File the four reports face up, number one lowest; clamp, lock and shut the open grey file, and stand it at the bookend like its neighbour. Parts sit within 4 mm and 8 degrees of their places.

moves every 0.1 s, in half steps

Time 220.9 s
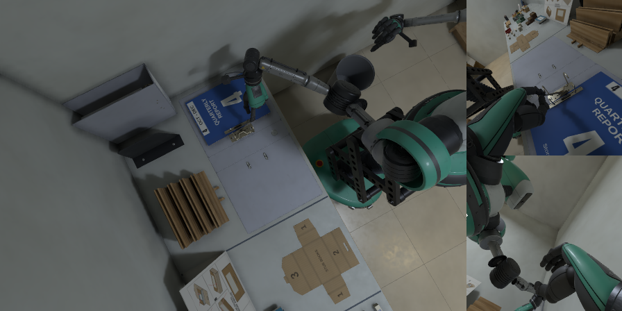C583 R630749381426500432500400500031t515524624i521570625m504570625r488570621l473572609e729731397 L516782335481598506454486587000t533422595i530390621m505460564r490462559l478463555e593741329

L524536512e516522490
L518534510i498500500e510520488
L514532508e506518488
L510528504e504514490
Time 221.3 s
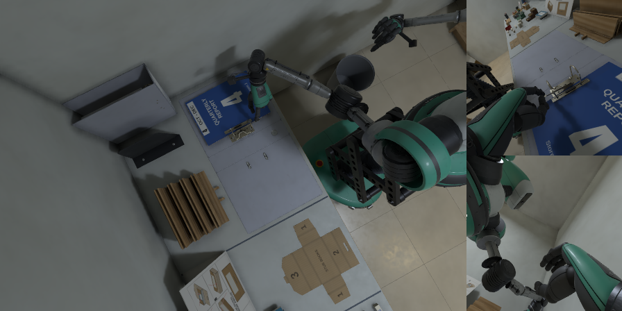C583 R630749381426500432500400500031t515524624i521570625m504570625r488570621l473572609e729731397 L520789337481598505454486588000t533422595i528390621m505460564r490462559l478463555e596746327

L506522502e500512490
L504518502i501500500e498510490
L502510502e498508494
L502504500
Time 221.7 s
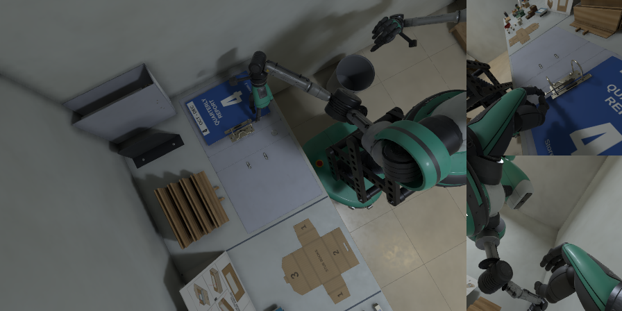C583 R629749381426500432500400500031t515524624i521570625m504570625r488570621l473572609e729731397 L521793338481598505453486587000t533422595i529390621m505460564r490462559l478463555e596748325

hold
hold
hold
L498482500e502488510
